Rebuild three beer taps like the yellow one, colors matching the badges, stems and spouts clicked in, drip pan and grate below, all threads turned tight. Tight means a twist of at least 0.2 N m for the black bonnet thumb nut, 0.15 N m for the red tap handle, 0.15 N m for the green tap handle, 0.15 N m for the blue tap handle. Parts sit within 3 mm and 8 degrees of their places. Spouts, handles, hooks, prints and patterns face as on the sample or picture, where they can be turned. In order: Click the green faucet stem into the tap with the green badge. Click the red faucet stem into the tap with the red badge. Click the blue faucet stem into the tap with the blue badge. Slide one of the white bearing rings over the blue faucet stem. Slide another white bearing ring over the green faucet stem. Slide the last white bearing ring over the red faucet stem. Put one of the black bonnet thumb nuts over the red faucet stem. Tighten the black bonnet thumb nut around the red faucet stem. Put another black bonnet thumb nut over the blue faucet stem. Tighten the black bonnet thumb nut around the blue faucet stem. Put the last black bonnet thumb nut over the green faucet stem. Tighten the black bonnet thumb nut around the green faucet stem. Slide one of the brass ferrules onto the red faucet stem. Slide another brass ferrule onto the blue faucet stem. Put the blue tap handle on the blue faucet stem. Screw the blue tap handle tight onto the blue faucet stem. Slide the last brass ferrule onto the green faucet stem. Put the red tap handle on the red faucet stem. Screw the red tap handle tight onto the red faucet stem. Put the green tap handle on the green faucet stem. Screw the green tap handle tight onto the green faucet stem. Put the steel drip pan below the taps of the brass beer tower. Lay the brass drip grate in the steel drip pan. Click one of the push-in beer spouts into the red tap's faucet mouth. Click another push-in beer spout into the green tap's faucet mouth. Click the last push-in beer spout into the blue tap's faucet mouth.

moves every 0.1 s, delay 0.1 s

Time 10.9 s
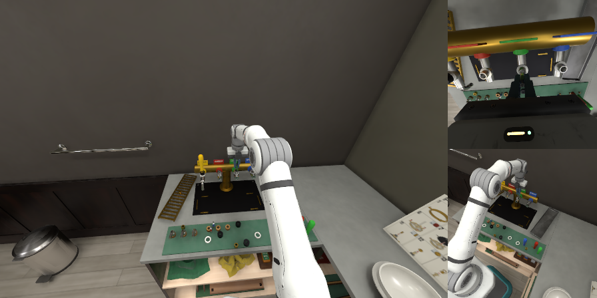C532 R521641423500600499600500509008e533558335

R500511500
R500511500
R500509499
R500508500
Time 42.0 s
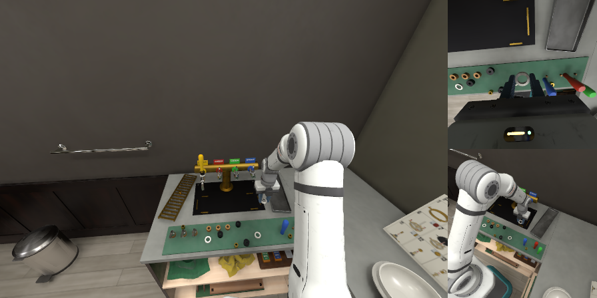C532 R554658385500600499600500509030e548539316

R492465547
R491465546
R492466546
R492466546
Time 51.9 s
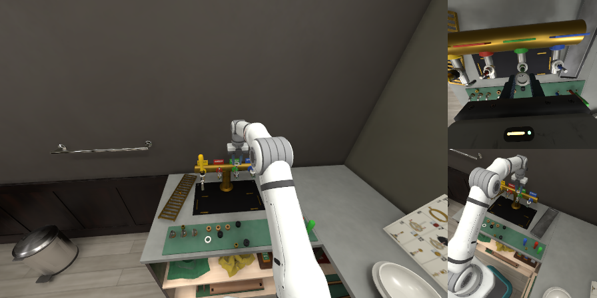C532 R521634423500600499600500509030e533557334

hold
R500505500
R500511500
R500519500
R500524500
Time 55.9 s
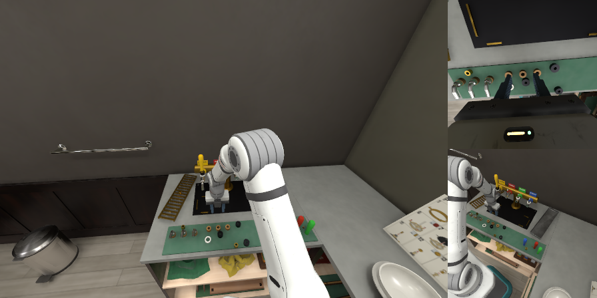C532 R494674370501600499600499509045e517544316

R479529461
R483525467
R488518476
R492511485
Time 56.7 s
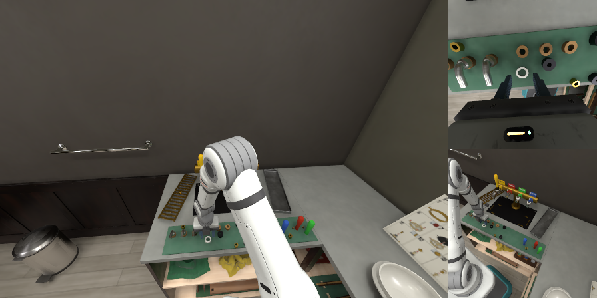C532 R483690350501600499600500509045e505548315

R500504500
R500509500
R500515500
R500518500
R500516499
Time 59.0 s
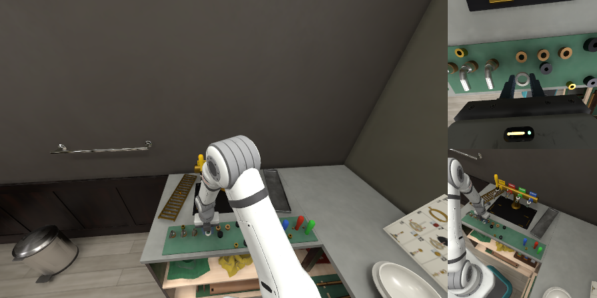C532 R484685355500600499600500509030e506548315

R508461545
R508461546
R509460546
R509461546
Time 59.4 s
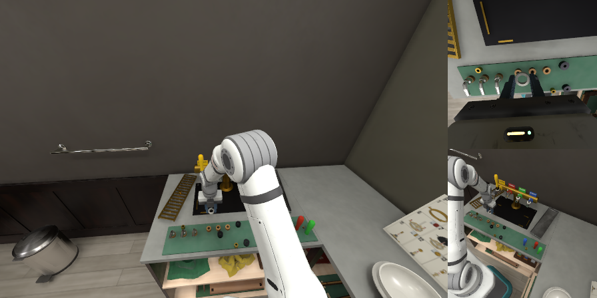C532 R487668374500600499600500509030e514544315

R509461546
R509462545
R509461545
R508461546
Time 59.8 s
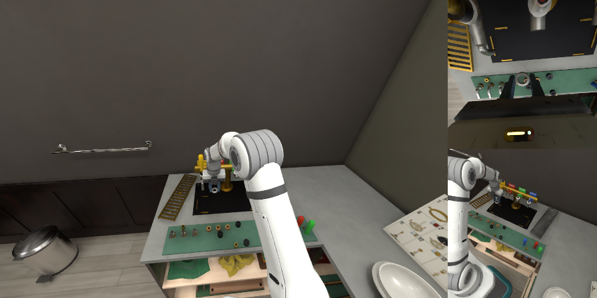C532 R491652393500600499600500509030e519545319

R508461546
R509463545
R508468542
R507477537
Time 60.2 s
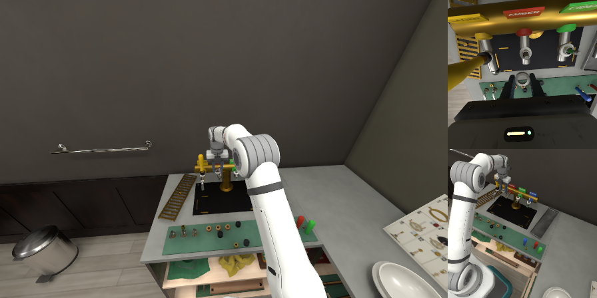C532 R495634415500600499600500509030e521554329

R504494524
R502508510
R500508502
R500503500
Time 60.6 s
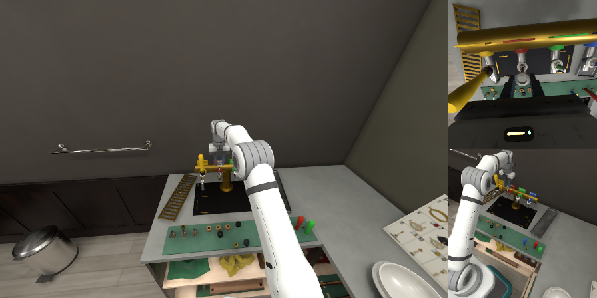C532 R496634421500600499600500509030e521560333

hold
hold
R500505500
R500512500
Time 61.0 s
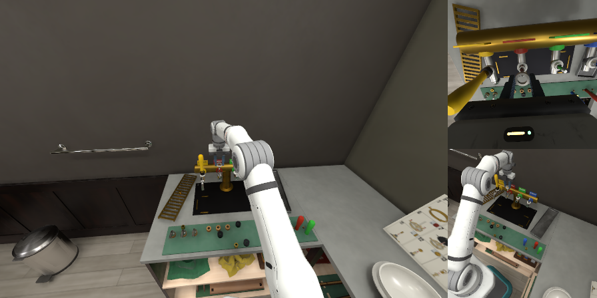C532 R496635421500600499600500509030e521560334

R500520500
R500524500
R500522500
R500518499
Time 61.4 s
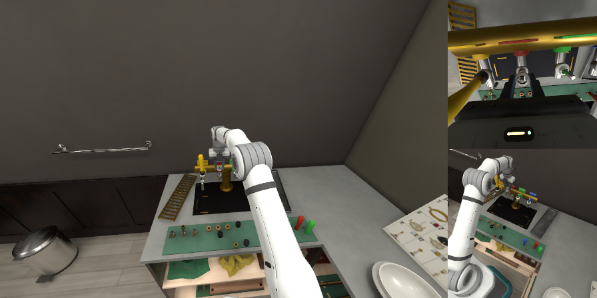C532 R496643421500600499600500509030e521562335

R500515499
R500513499
R500512500
R500509500
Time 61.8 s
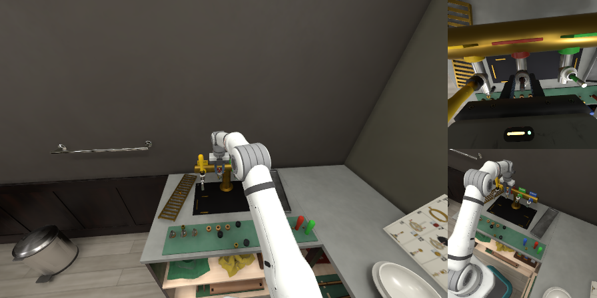C532 R496649421500600499600500509030e520564336

hold
hold
hold
R500501500500500500512
hold
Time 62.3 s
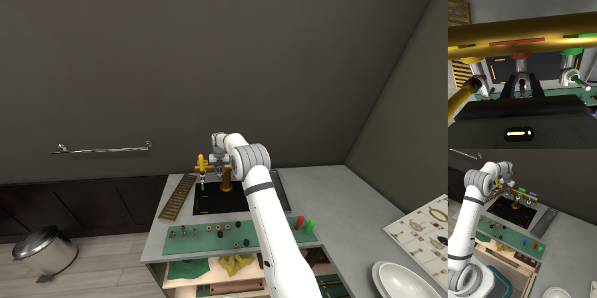C532 R496651421500600499600500509031e520564337

hold
hold
hold
hold
hold
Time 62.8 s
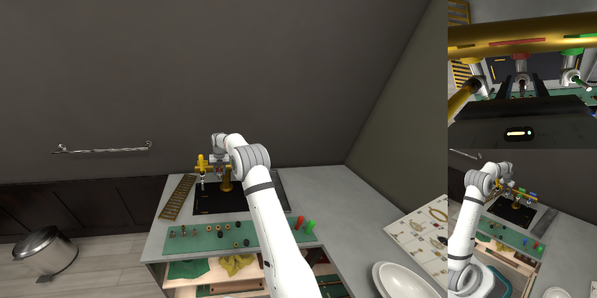C532 R496651421500600499600500509042e520564337

R500492500
R500483499
R500467498
R500460493
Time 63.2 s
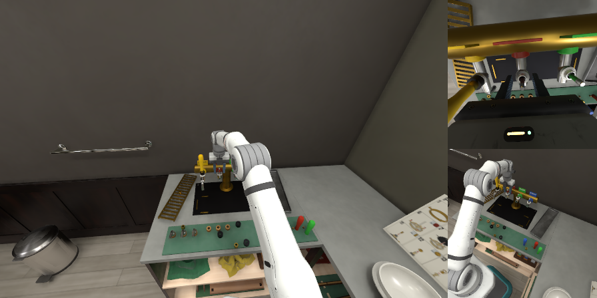C532 R496646421500600499600500509042e520563336

R501483476500498500500
R501516458500495500500
R501535450500494500500
R501539450500494500500
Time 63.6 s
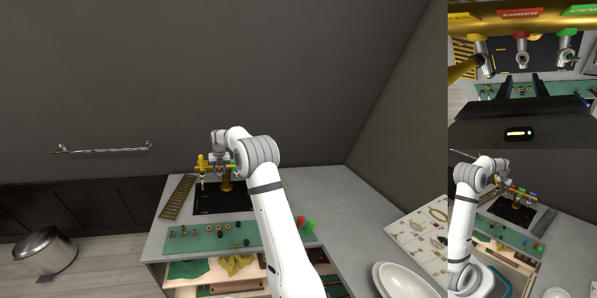C532 R496644409500600499599500514042e522553328

R502540450499494500500
R502540450499494500500
R502540451500495500500
R501540451500495500500
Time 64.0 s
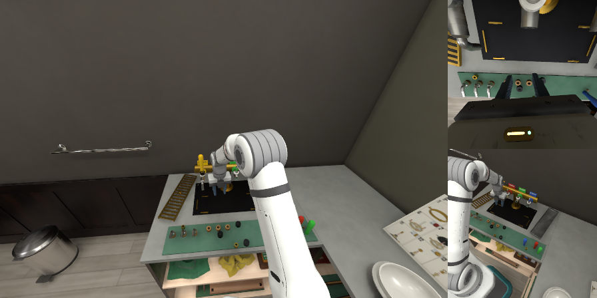C532 R497661388500600499597500522042e521546320

R501540451500494500500
R501540451500494500500
R502537454500495500500
R502533459499496500500
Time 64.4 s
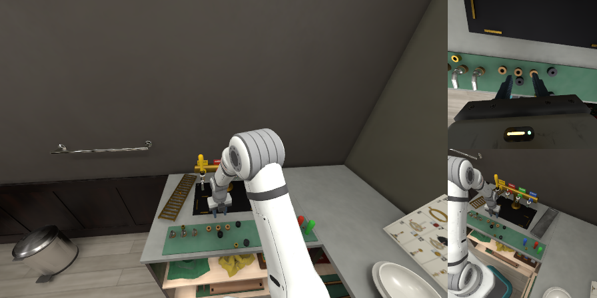C532 R498678367500600500595500530042e519544317

R501524470499497500500
R500515482500498500500
R500507492
R500502497
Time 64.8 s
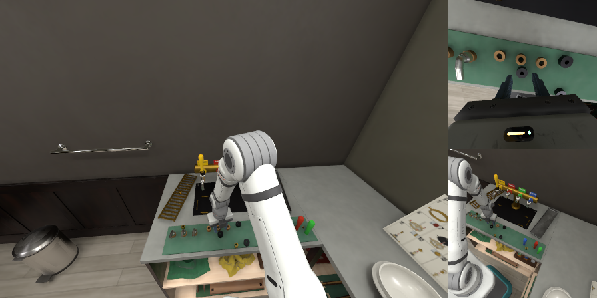C532 R498688356500600500594500534042e515546318

hold
hold
R500505500
R500511500
R500517501
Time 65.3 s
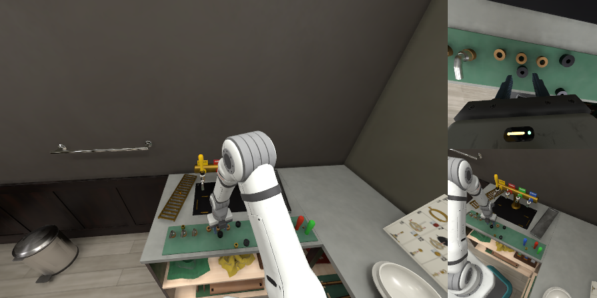C532 R498688355500600500594500534042e515546318

R499519500
R500518500
R500513500
R500507500
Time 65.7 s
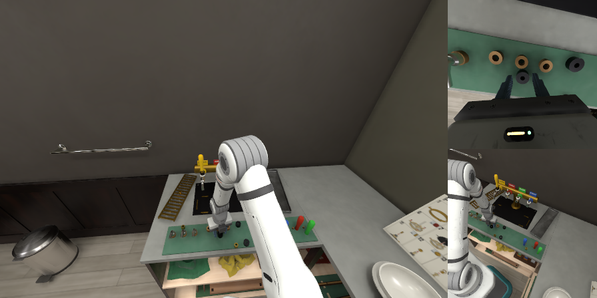C532 R498696355500600499594500534042e512552323

hold
hold
R500500500500500500460
R500500500500500500460
R500500500500500500460
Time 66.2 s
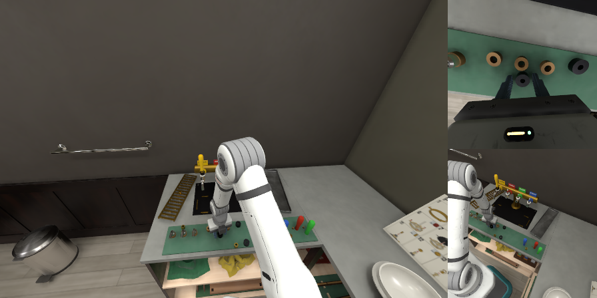C532 R498698355500600499594500534042e512553324

R500499499500500500461
hold
hold
hold
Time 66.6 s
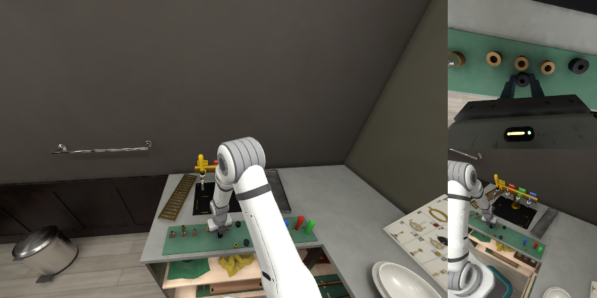C532 R498698355500600499594500534028e512553324

hold
R501493500
R500484501500499500500
R500471504500495500500
R500459509500490500500
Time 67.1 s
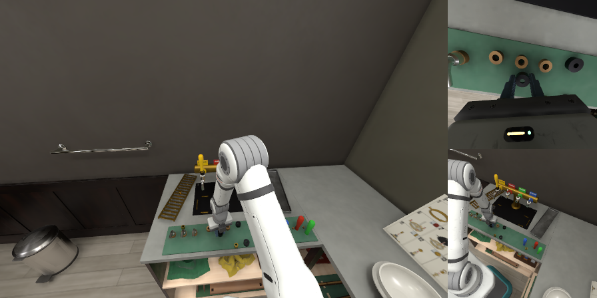C532 R498691356500600500593500537028e514549320

R500454519500480500500
R499456527500470500500
R499463532500464500500
R499468534500462499500
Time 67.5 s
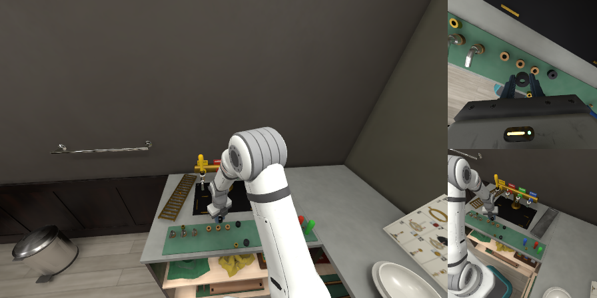C532 R498673366500600499571500570028e519541314

R499471534500462499500
R499472534500462500500
R499472534500461500500
R499472534500461500500
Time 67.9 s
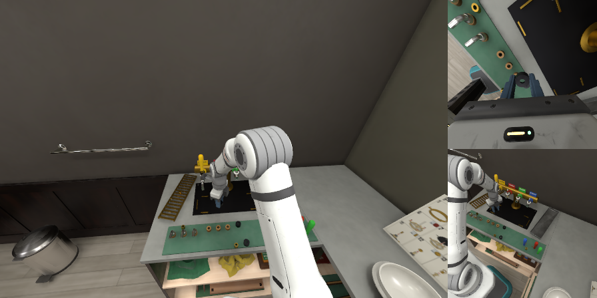C532 R497662379500600499530501595028e521541315

R499472533500462500500
R499472533500462500500
R499471534501462500500
R499472534501462500500
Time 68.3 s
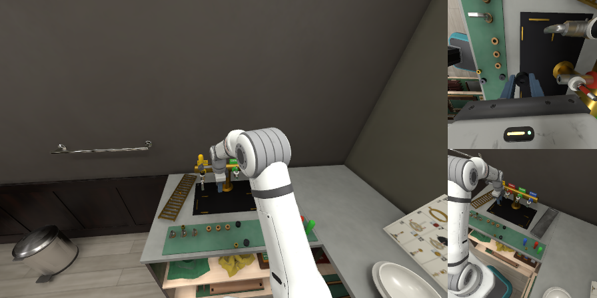C532 R497650393501600499473501596028e522544318

R499472533500462500500
R499472533500461500500
R499471534500461500500
R499473533500462500500
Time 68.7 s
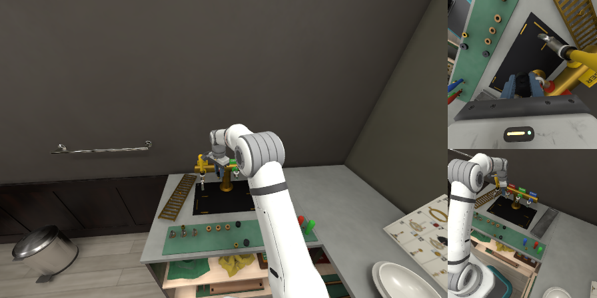C532 R496638408501600499426501567028e522549324

R499479530500465500500
R500487526500470501500
R500499517500481501500
R500509508501491500500
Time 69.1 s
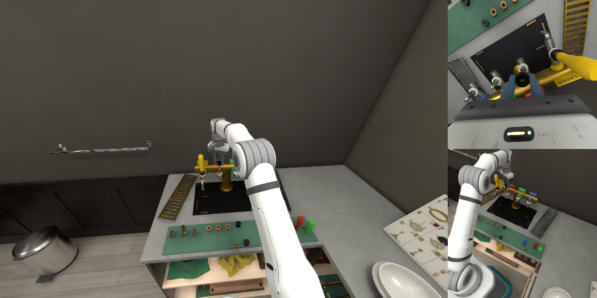C532 R496631420500600499403500523028e521559333

R500508502
hold
R500500500500500500500
hold
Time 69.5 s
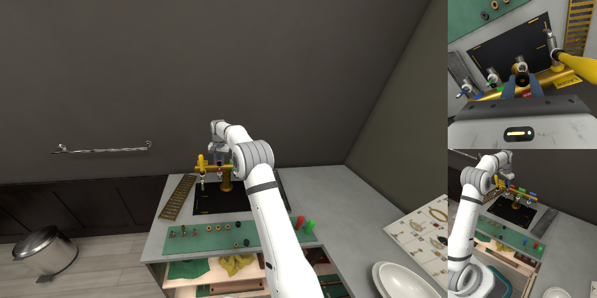C532 R496633421501600500402501521028e521560333

hold
R500504499
R500508498
R500511499
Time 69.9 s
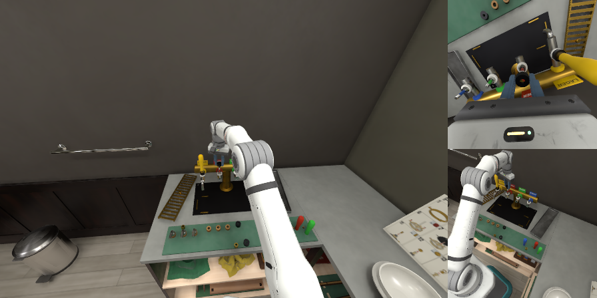C532 R496635421501600500402501521028e521560333

R500511499
R500513499
R500515500
R500517500
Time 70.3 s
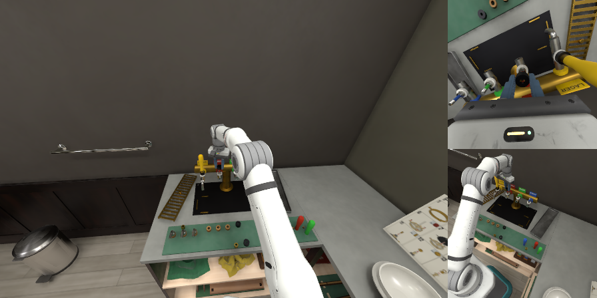C532 R496640421501600500402501521028e521561334

R500518500
R500514500
R500510499
hold
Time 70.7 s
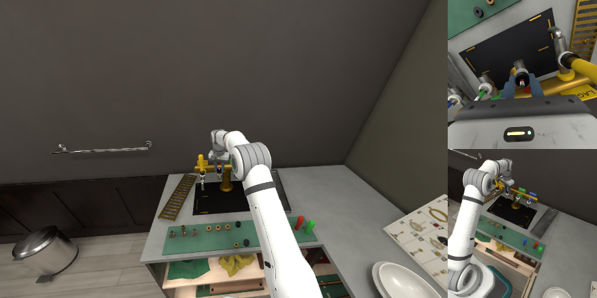C532 R496647421501600499402501521028e520563335

R500502500
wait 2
R500502500500523500500
R500502500500546500500
R500502500500556500500
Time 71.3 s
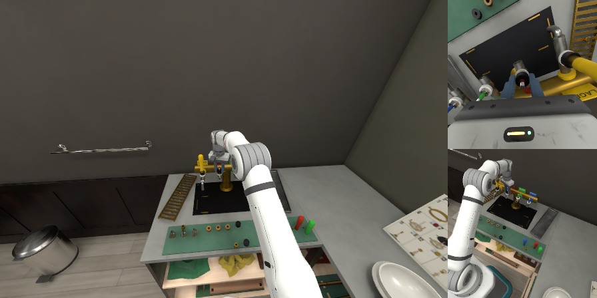C532 R496647421500600500409501542028e520563336

R501502500500557500500
R501502500500557500500
R501502499500555500500
R501502499500542500500
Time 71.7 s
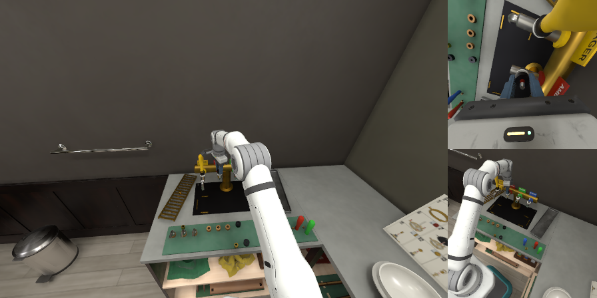C532 R496647421500600499459501591028e520563336

R501502499500528500500
R501502499500521500500
R501502499500520500500
R501502499500519500500
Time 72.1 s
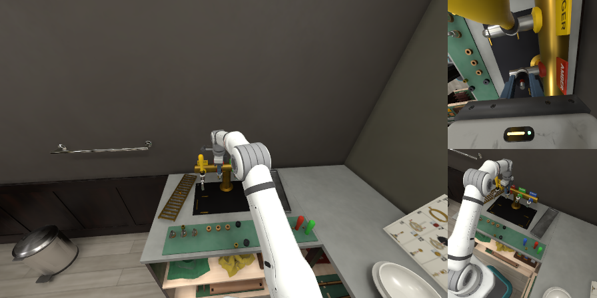C532 R496647421500600499510501600028e520563336

R501502499500522500500
R501502499500535500500
R501502498500548500500
R501502498500555500500
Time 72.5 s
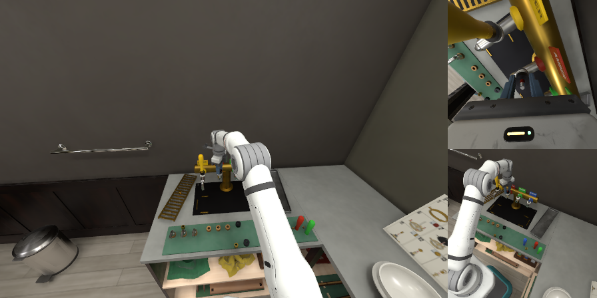C532 R496647421500600499542501591028e520563336

R501502498500555500500
R501502498500542500500
R500502498500528500500
R500502498500521500500
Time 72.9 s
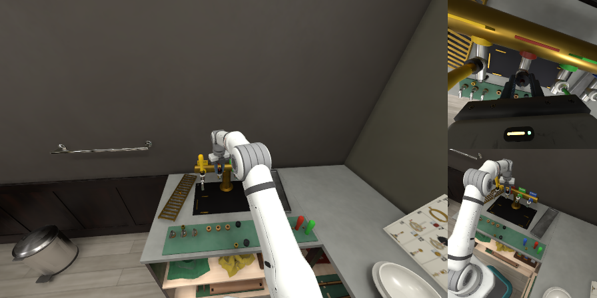C532 R496647421500600500592500540028e520563335

R500502498500519500500
R500502498500519500500
R500502498500522500500
R500502498500535500500
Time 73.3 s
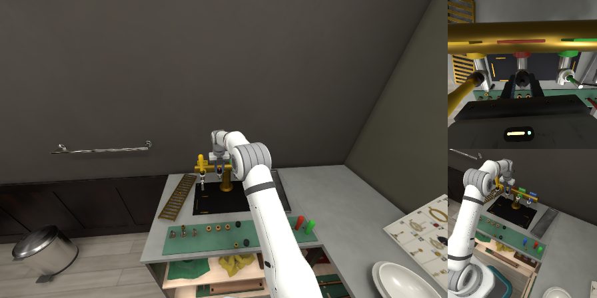C532 R496647421500600500599500512028e520563335

R500502498500548500500
R500502498500555500500
R499502498500553500500
R499502498500534500500
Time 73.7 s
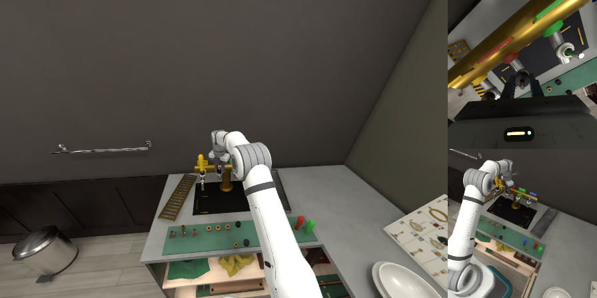C532 R496647421500600500587500451028e520563335

R499502498500514500500
hold
hold
R500500500
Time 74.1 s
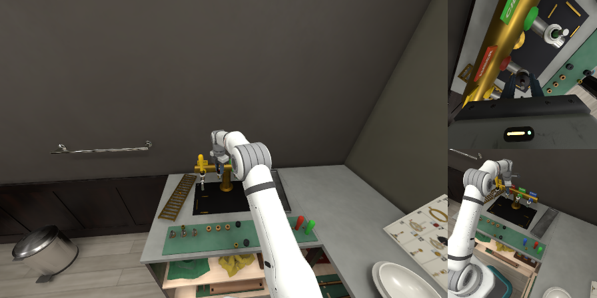C532 R496647421500600500568500427028e520563335

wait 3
R500500500500500500510
R500500500500500500508
hold
hold
